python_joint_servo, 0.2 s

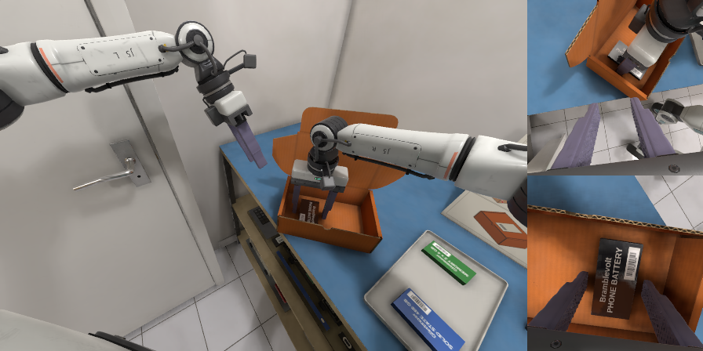R joints 93 5 -105 65 -80 78 -123, 530 -9 873, 0 0 -100, -2 100 0, 76. L joints 109 44 -100 88 -59 76 -3, 517 148 1043, 3 -42 -91, -69 -66 28, 44. Torso joints 357. Base. Camera 151 23 1333, 72 21 -67, 28 -96 0
right.servo_j([1.625, 0.088, -1.840, 1.135, -1.404, 1.358, -2.140])
right.gripper.move(0.076)
left.servo_j([1.902, 0.775, -1.752, 1.528, -1.036, 1.319, -0.051])
left.gripper.move(0.044)
torso.move(0.357)
base.move(0.000, 0.000, 0.000)

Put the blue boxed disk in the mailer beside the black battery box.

right.servo_j([1.702, 0.112, -1.796, 1.167, -1.364, 1.433, -2.135])
